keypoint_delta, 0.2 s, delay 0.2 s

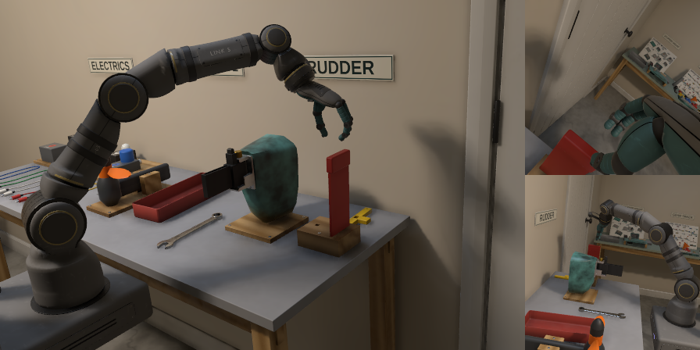R 123 258 1019, 11 99 12, 76 0 -66, 33, tips 13 17 104, 20 62 105, 5 62 105. Base. Camera 522, -3 31 95, 100 9 0

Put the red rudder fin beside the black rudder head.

R502505500497500504504500498t500500500i500500500m500500500 B500500500
